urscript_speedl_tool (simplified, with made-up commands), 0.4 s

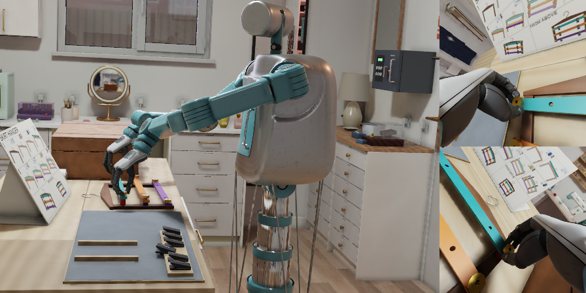R -369 469 2264, 0 100 1, -86 1 -51, 16, tips 14 30 124, 24 60 125, 6 62 125. L -293 468 1954, -1 100 -1, 64 1 77, 17, tips 16 -30 124, 24 -63 125, 7 -61 125. Base. Camera 530, 1 15 99, 100 -5 0

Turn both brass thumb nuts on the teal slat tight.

right: speedl(in_tool([0.001, 0.002, 0.001, 0.00, 0.02, 1.79]), a=5)
right: rq_move(251)
right: set_thumb([0.003, 0.012, -0.004])
right: set_index([-0.002, -0.005, -0.001])
right: set_middle([0.000, -0.004, -0.002])
left: speedl(in_tool([-0.002, 0.002, 0.003, -0.01, 0.00, 1.87]), a=5)
left: rq_move(253)
left: set_thumb([0.001, -0.013, -0.005])
left: set_index([0.000, 0.007, 0.000])
left: set_middle([-0.002, 0.007, -0.003])
set_base([0.000, 0.000, 0.000])
